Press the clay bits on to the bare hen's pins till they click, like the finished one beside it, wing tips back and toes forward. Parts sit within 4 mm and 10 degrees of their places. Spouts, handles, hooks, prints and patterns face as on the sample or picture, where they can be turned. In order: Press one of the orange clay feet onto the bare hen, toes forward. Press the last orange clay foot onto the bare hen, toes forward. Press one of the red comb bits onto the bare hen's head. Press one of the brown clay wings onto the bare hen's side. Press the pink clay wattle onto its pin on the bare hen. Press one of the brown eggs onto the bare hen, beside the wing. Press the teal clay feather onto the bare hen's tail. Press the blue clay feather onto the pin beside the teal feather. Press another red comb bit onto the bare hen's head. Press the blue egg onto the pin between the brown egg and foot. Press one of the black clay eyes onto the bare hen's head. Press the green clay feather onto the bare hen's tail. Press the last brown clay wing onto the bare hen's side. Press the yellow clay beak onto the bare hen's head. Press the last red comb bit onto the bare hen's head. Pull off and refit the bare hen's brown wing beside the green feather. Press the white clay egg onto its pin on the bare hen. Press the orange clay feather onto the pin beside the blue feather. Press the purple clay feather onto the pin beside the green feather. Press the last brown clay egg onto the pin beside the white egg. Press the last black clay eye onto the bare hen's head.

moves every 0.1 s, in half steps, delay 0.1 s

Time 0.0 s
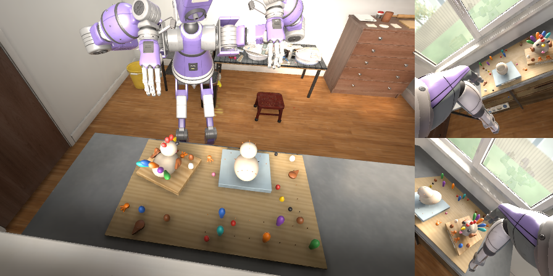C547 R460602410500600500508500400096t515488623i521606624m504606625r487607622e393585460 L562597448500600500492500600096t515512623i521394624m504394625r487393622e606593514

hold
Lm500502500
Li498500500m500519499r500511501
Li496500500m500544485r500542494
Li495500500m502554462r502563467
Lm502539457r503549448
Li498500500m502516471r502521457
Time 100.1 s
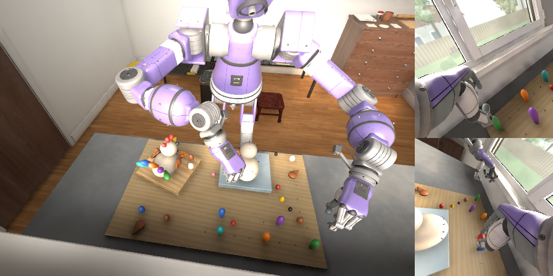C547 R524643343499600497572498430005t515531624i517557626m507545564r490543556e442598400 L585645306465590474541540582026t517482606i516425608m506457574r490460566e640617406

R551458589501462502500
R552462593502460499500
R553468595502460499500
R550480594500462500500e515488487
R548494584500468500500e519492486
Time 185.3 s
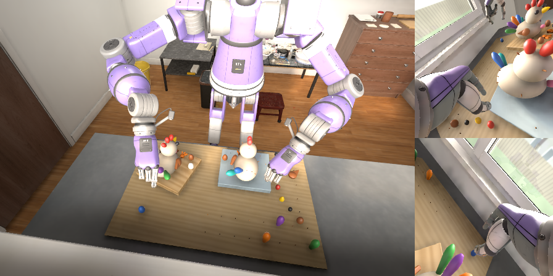C547 R460643338491599490518491402029t515516625i515577625m506543574r490540566e423588432 L560661353490600502574506567009t515471624i515436626m507456574r490460566e634615420

R450590471509530489500
R455584474508528491500
R469566480507522494500
R482550489505514496500
R493526496
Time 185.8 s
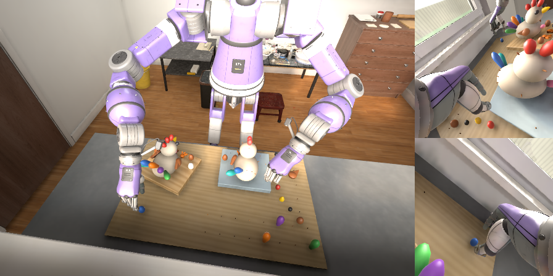C547 R447664331499600500493500400029t515516625i515577625m506543574r490540566e430596425 L560661353490600502574506567009t515471624i515436626m507456574r490460566e634615420

hold
R500500500498500501500
hold
hold
R502518499t500504499i500498500
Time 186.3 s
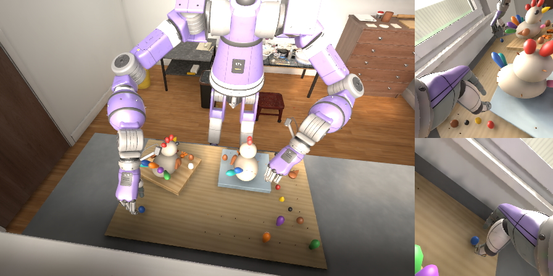C547 R446667330500600500490500401029t515516625i515577625m506543574r490540566e432597424 L560661353490599502574506567009t515471624i515436626m507456574r490460566e634615420

R500534500t500506499i500496500
R500542500t500505500i500495500
R499534498t500504500i500496500
R502526499t500503500i500496500
R500514500t500504500i500496500
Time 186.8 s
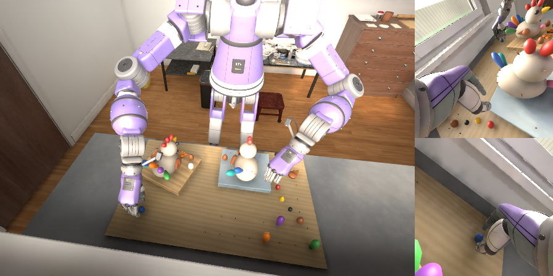C547 R446674330500600500490500400020t515522624i515572625m506543574r490540566e435601423 L560661353490599502574506567009t515471624i515436626m507456574r490460566e634615420

Ri500496500
Rt500503500i500496500
Rt500504500i500496500
Ri500496500
Rt500504500i500495500
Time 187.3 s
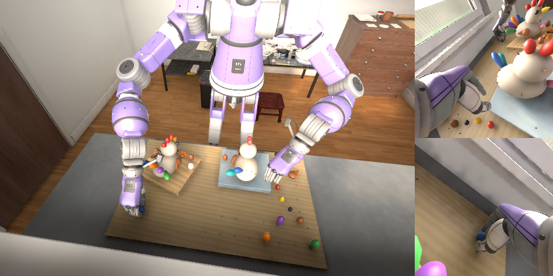C547 R446676330500600500490500400012t515528624i516566625m506543574r490540566e435602423 L560661353490599502574506567009t515471624i515436626m507456574r490460566e634615420

Rt500504500i500495500
Ri500495500
Rt500503499i500496499
R500492500t500509497i501490497m500500498r500500498
R500484500t501516495i502485494m500500497r500500497e492486500
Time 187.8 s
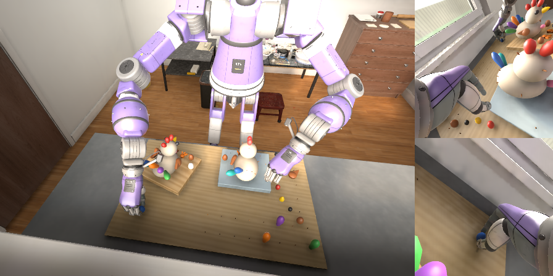C547 R446676330500600500490500400008t515530625i515562626m506543574r490540566e435602423 L560661353490599502574506567009t515471624i515436626m507456574r490460566e634615420

R499468498t502517494i503485494m500500497r500500497
R503454497t502517494i503484494m500500497r500500497
R515432495t502517495m500500497r500500497
R529412492m500500497r500500497
R545406489500502500500m500500497r500501497
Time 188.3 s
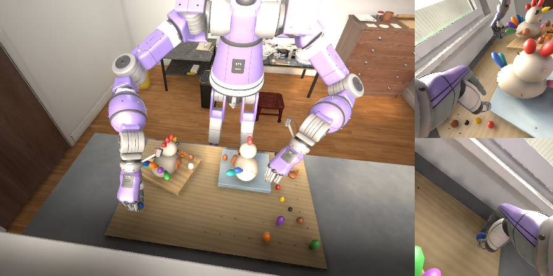C547 R447666329500600500490500401006t515532624i516561625m506544569r490540561e432597424 L560661353490599502574506567009t515471624i515436626m507456574r490460566e634615420

R562410492
R582428509m500500497r500501497e500476485
R594448529
R598470544502502499500
R599480552t503517495m500501498r500501499
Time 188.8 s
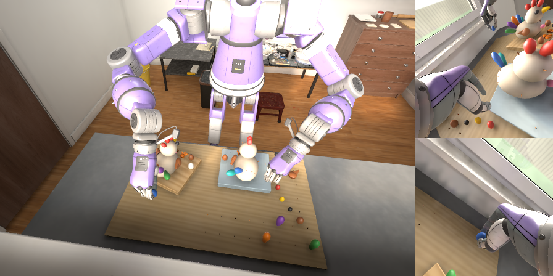C547 R464647330500600500489499401006t515532624i516561625m506544565r490542557e431591421 L560661353490599502574506567009t515471624i515436626m507456574r490460566e634615420

R599490559
R597494561
R598500565e521514486
R596502564500502500500e527516479
R594504566e534522480
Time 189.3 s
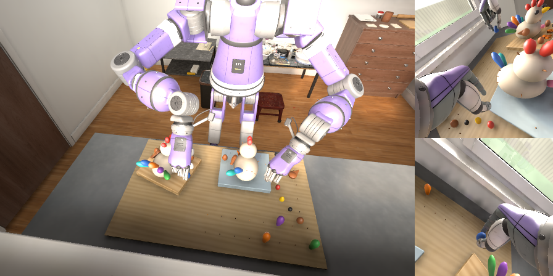C547 R489644345500600500488500401006t515532624i516561625m506545563r490543556e434594419 L560661353490599502574506567009t515471624i515436626m507456574r490460566e634615420

R592510571e537530479
R587512575502500499500e542530481
R581518578e545536483
R576520582500502500500e547538488
R568534588e546544495
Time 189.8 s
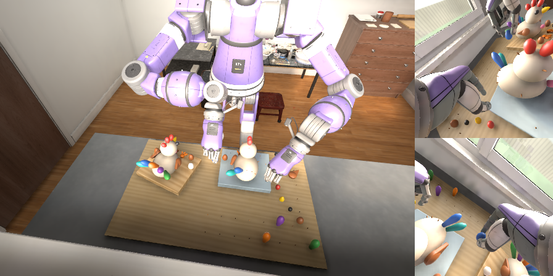C547 R512646364500600499487499401006t515532624i516561625m506545563r490543556e444601415 L560661353490599502574506567009t515471624i515436626m507456574r490460566e634615420

R556540592e541546505
R544550591e536550515
R534560582502502499500e530550523
R529568569e526546526
R517562543
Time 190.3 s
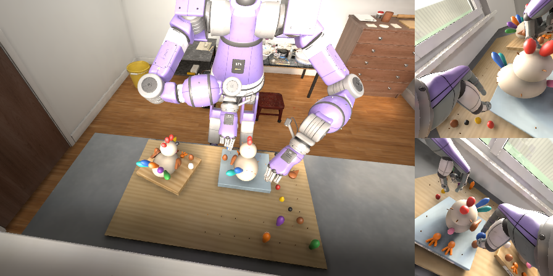C547 R526657386500600500485500401006t515532624i516561625m506545563r490543556e454614417 L560661353490599502574506567009t515471624i515436626m507456574r490460566e634615420

R508548521
R502528506
hold
hold
R500500500
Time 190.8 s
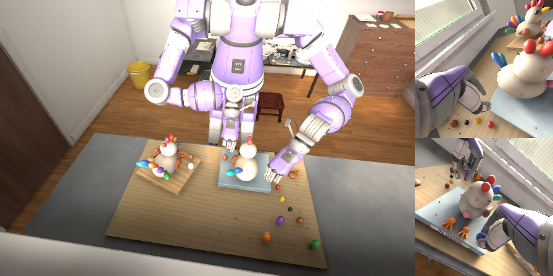C547 R528667392500600500485500401006t515532624i516561625m506545563r490543556e456619420 L560661353490599502574506567009t515471624i515436626m507456574r490460566e634615420

hold
R500502500499500502500
R502504499499500504500
R502506499
R502506499
R500506500
R500506500
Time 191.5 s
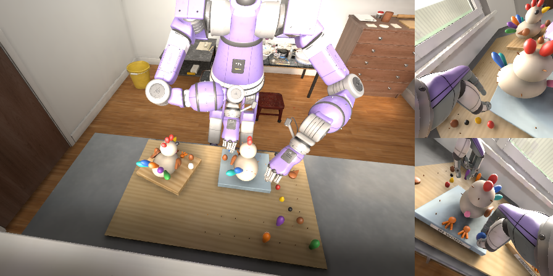C547 R528668392498600500485499401006t515532624i516561625m506545563r490543556e457619420 L560661353490599502574506567009t515471624i515436626m507456574r490460566e634615420

R500508500
R500508500
hold
Rt504517494i502485495r500501500
hold
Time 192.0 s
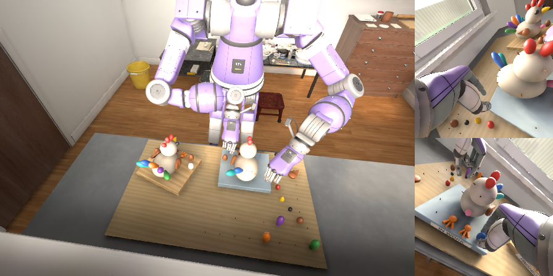C547 R528670392498600500485499401006t515532624i516561625m506545563r490543556e457620421 L560661353490599502574506567009t515471624i515436626m507456574r490460566e634615420

hold
R500502500t503526489i504475489r500500501
R500504500t504536482i507464481
R500508500t505537482i507463480
R500512500t506537481r500500499
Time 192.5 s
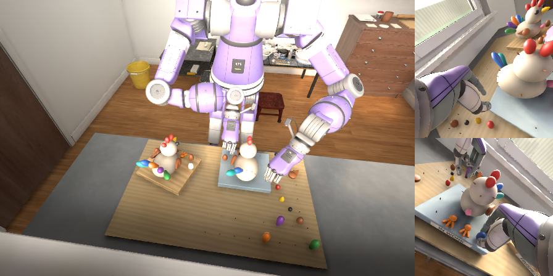C547 R528670392498600500485499401005t516533624i517561625m506545563r490543556e457620421 L560661353490599502574506567009t515471624i515436626m507456574r490460566e634615420

R500518500
R498522501
R498524499
R498526499t505537481i508463479
R498526499
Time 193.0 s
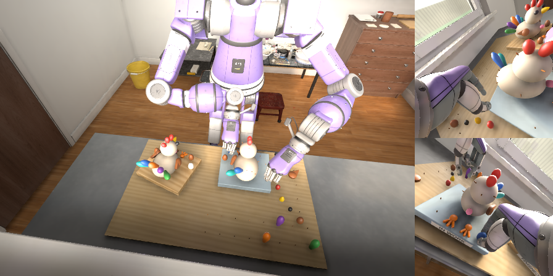C547 R529671392499600499485499401005t516533624i515561625m506545563r490543556e457620422 L559661353490599502574506567009t515471624i515436626m507456574r490460566e634615421

hold
R498526501
hold
hold
R498512501t502520493i503480492e501498496 L498486499t500495500i501505500
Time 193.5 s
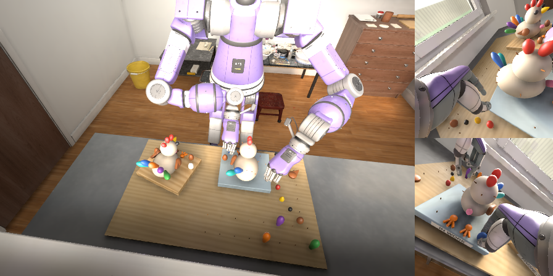C547 R529671392499600499485499401005t515533623i516560625m506545563r490543556e457620422 L560661353490599502574506567009t515471624i515436626m507456574r490460566e634615421

R498496501t501500500i500499500e500494492 L490474503499504498500
R498480501t500499500i500501500e500492492 L476462509503514497500t500495500i500505500
R501460502t500499500i500501500e499488490 L459460518507522494500t500495498i500506498
R503432510500492500500t500498500i500502500e497480484 L447464526508528491500t501484495i502516494m500500498r500500498
R506414521500484500500t500493500i500507500m500500503r500498504e498474478 L442472530508530491500t500498499i500503499m499500500r500500501
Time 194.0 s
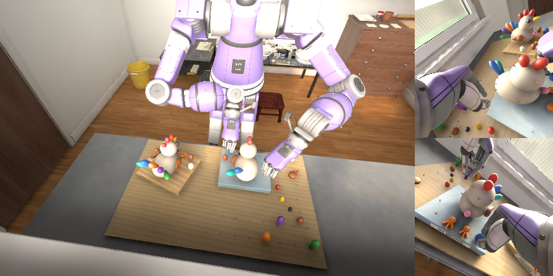C547 R528667392498600500485499401007t515531624i515562625m506545563r490543556e457619420 L555654355493600504580503560000t515465624i516443625m507456574r490460566e633614416

R516412541500476500500t500490500i500510500m500500505r500497506e505478476 L440476530508530493500t501492498i501507498m500500499r500500499
R532424557500470500500m500497506r500497507e524486474 L443480527507528494500t500499500i500501500m500500497r500500497
R562444555502468499500m500499507r500499506e556496469 L457492523505522494500t500498499i500502499r500500497
R589462539502468499500m500500506e582502466 L471502515503514497500t500505502i499494502m500500502r500500502
R603486518502468499500t500500501e587502468 L488506508
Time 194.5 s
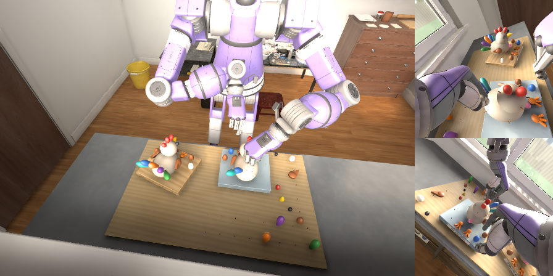C547 R535647403499600499506499400021t515521624i515572625m506542570r490540563e462615413 L541649362501599511592495539000t515460623i517448624m506456571r490460563e623614407

R607506502502466499500t500500501r500500501e580498474 Lm500500502
R602528487502466499500r500500501e564496483 Lt500501500m500500501
R595546474501468498500e549496490
R586560466499470498500e538498495
R577570463499472498500e533502499
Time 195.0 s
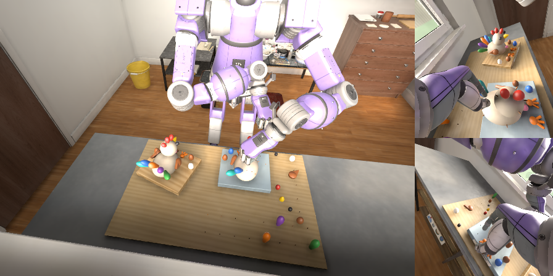C547 R561650403499600500535501406022t515521625i515573625m506543574r490540566e481614407 L540649363502599512593494537000t515464624i516442626m506456574r490460566e622614406

R569576465499472498500e528504502
R557578468501474498500
R537564479501482498500
R517550489499490498500
R505530494
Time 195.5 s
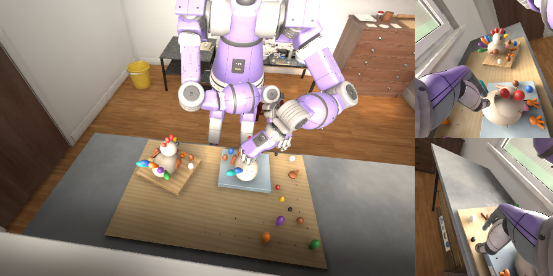C547 R578667395499600501555501416022t515521625i515573625m506544574r490540566e489615408 L540649363502599512593494537000t515464624i516442626m506456574r490460566e622614406

R499512498499498498500
hold
hold
R500508500t500504500i499498500
R500518500t500506500i499496500
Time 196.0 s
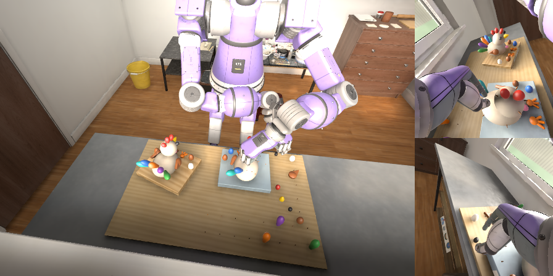C547 R578671394500600500557500418022t515521625i515573625m506544574r490540566e489616409 L540649363502599512593494537000t515464624i516442626m506456574r490460566e622614406

R500528500i500496500
R499530498t500501500i500498500
R499526498t501505499i501496499m500500499r500500499e499504504
R500520500t500501500i500499500m500500501r500500501e501502502
R500512500t500502499i500498500m500500501r500501500
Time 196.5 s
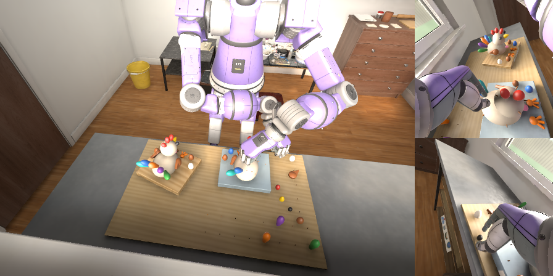C547 R578677394500600500556500417012t515528624i515568625m507543573r490540566e489618410 L540649363502599512593494537000t515464624i516442626m506456574r490460566e622614406

Rt500505499i500495500m500500498r500500498
Rm500500497r500500497
Rm500500497r500500497
Rt500495501i500501500m500500502r500500502
hold
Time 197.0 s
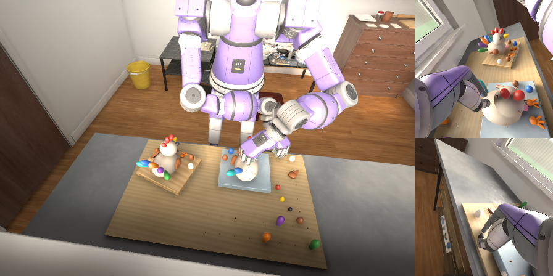C547 R579678394500600500556500417006t515533623i515566625m507543571r490541563e489619410 L540649363502599512593494537000t515464624i516442626m506456574r490460566e622614406

Rt500499501i500498500
Rt500504500i500496500
R498502501t500505500
Rt500505500i501494500
Rt500504500
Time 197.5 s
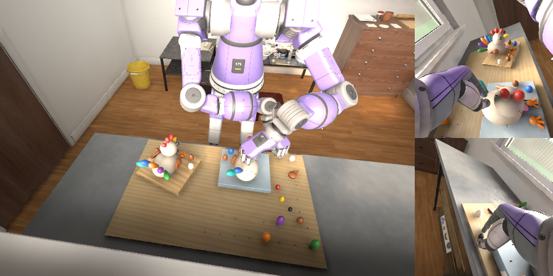C547 R579678394500600500556500417007t515532624i515566626m507543574r490540566e489619410 L540649363502599512593494537000t515464624i516442626m506456574r490460566e622614406

Rt500504500i501493500
Rt500504500i501492499
Rt500504500i501491499
Rt499500500i500494499
Rt500504498i501490497m500500499r500500499
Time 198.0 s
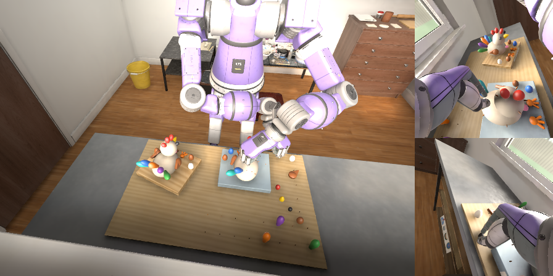C547 R579678394500600499556499417001t516537625i515563627m507543574r490540566e489619410 L540649363502599512593494537000t515464624i516442626m506456574r490460566e622614406

Rt501506497i502489496m500500497r500500497
Rt501508497i502490497
Rm500500497r500500497
Rt500508498m500500497r500500497
Rm500500497
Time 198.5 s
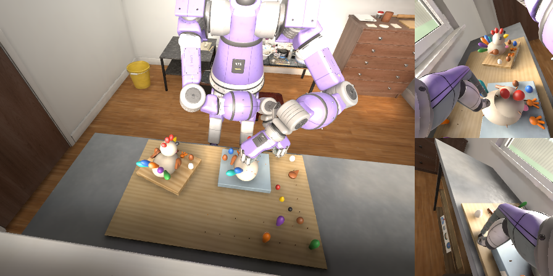C547 R578678394500600500556500417001t515536624i516560626m507544571r490540563e489619410 L540649363502599512593494537000t515464624i516442626m506456574r490460566e622614406

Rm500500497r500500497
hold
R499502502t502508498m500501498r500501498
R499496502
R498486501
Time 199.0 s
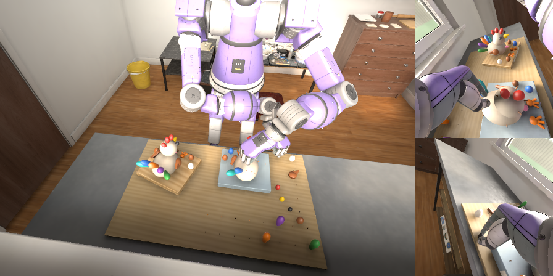C547 R578678394500600500556500417001t515537624i516560626m507544567r490541559e489619410 L540649363502599512593494537000t515464624i516442626m506456574r490460566e622614406

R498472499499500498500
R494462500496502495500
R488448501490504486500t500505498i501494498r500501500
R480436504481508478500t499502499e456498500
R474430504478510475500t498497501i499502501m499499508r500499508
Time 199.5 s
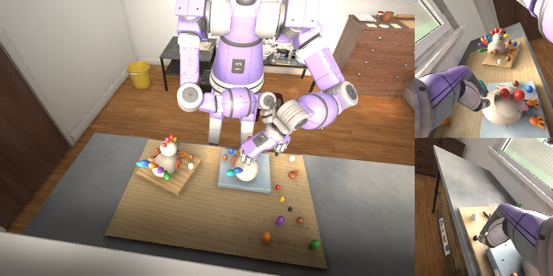C547 R577670394504600497555495417000t516542623i517554624m507545566r490542558e486618410 L540649363502599512593494537000t515464624i516442626m506456574r490460566e622614406

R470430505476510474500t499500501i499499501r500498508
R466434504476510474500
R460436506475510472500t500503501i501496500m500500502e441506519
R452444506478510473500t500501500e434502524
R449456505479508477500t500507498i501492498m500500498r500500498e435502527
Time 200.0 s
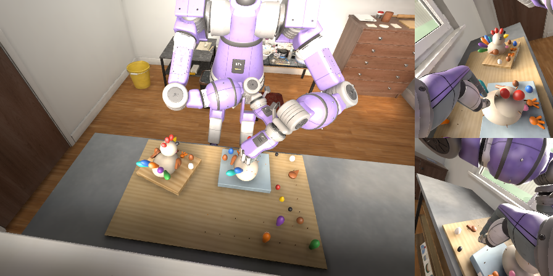C547 R570653394526594475544466417000t515540624i516554626m506544574r490540566e472619413 L540649363502599512593494537000t515464624i516442626m506456574r490460566e622614406

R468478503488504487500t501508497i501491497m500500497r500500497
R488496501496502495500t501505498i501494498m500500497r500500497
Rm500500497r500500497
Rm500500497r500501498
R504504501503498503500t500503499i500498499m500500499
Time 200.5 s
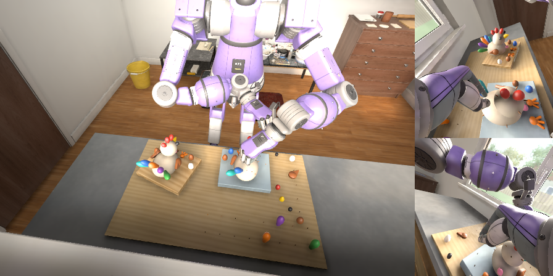C547 R564647395534588466536454419000t515541624i517552626m506544570r490540562e463619416 L540649363502599512593494537000t515464624i516442626m506456574r490460566e622614406

R513514500507496508500t500493500i499508501m500500502r500500502
R526530496513494515500t500483500i499518500m500500505r500499504
R536544496519492522500t500481500i499520500m500500505r500499504
R543554496522492527500i499514499m500500502e560490472
R544556495525490528500m500500501e567488472
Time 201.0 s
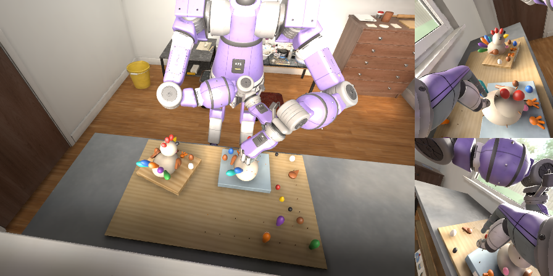C547 R569654395525594477545468417017t515524624i516570626m506543574r490540565e473618412 L540649363502599512593494537000t515464624i516442626m506456574r490460566e622614406

R544556495525490528500i499502500e568488476
R543558496525490528500e570490482
R534552496519492523500e559492489
R524544497515494516500e542496494
R512528499509496508500
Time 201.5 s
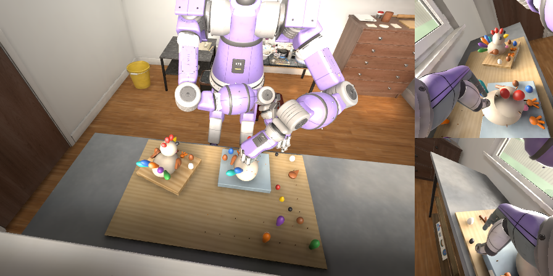C547 R578667394504600496555495417023t515520624i515574626m506543574r490540566e486616408 L540649363502599512593494537000t515464624i516442626m506456574r490460566e622614406

R504512499503498503500
hold
hold
R500510500t500503500i500497500
R498518501t500505500i500495500
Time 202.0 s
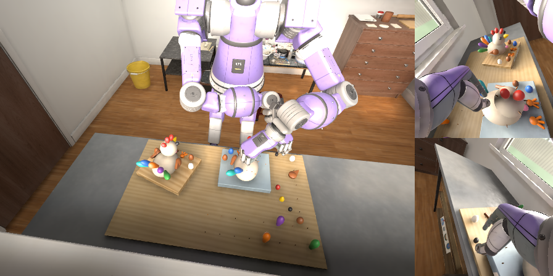C547 R579672394500600500557500418022t515521624i515573626m506543574r490540566e489616408 L540649363502599512593494537000t515464624i516442626m506456574r490460566e622614406

R498526501i500495500
R498528499t500504500i500496500
R500528500i500496499m500500499
R498522501t500500501i500499500m500501500
R500512500t500501500i500497500m500501500
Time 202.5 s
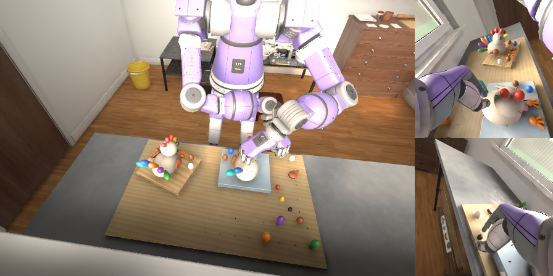C547 R579678394500600500556500417014t515526624i515567625m506543574r490540566e489618410 L540649363502599512593494537000t515464624i516442626m506456574r490460566e622614406

Rt501505499i501494499m500500498r500501498
Rt500501500i500501500m500499500r500500501
Rr500500501
Rt499501500i499499500
Rt500503500i500496500
R498502501t500503500
Rt500504500i501495500
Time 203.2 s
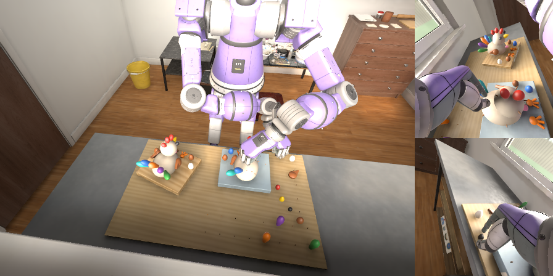C547 R579678394501600499557499418009t515530624i515566625m506543574r490540566e489619410 L540649363502599512593494537000t515464624i516442626m506456574r490460566e622614406

Rt500503500i501494500
Rt500503500i501493499
Rt500503500i501492499
Rt499503500i500493499
Rt499500500i500497499
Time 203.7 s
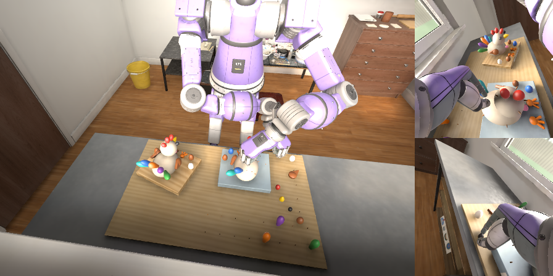C547 R579678394501600499557499418002t515535624i516561626m506543574r490540566e489619410 L540649363502599512593494537000t515464624i516442626m506456574r490460566e622614406

Rt501504499i501493498m500501499r500500498
Rt501506498i501493497m500500497r500500497
Rt501507498i501492498r500500497
Rm500500497r500500497
Rm500500497r500500497
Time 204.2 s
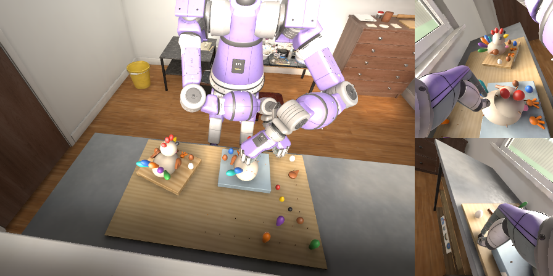C547 R579678394500600500557499418001t515535624i516560625m506543572r490540563e489619410 L540649363502599512593494537000t515464624i516442626m506456574r490460566e622614406

Rm500500497r500500497
Rm500500497
Rm500500497r500501498
R498502501
R498494501
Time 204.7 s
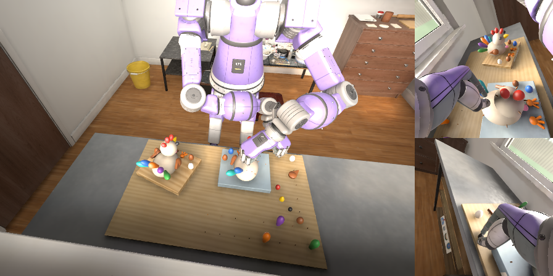C547 R579678394500600500557499418001t515535624i516559626m506544567r490541559e489619410 L540649363502599512593494537000t515464624i516442626m506456574r490460566e622614406

R498486501
R498472501499500498500
R496462501496502495500e488488489
R488448501490506488500e473490493
R480436504482508480500e456498500
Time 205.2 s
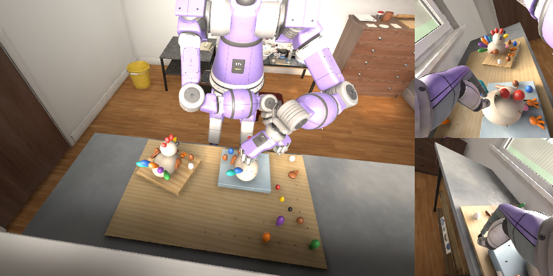C547 R578673394502600499556498417001t515535624i516559626m506544566r490541559e488617409 L540649363502599512593494537000t515464624i516442626m506456574r490460566e622614406

R472428504478508475500e447504510
R470430505476508474500e445506512
R466432504475510472500e444504516
R460438506477510471500e441506519
R449444505477510471500e433508528
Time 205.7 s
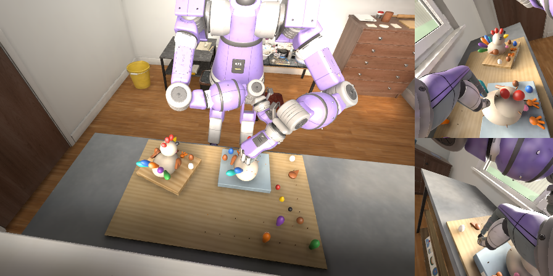C547 R572656394521596480547472416001t515535624i516559626m506544566r490541559e475618411 L540649363502599512593494537000t515464624i516442626m506456574r490460566e622614406

R441456505476510474500e427508536
R432468503476510474500e418506547
R424480504476510474500e411504558
R420492505475510472500e409502566
R420500505475510472500e415498571
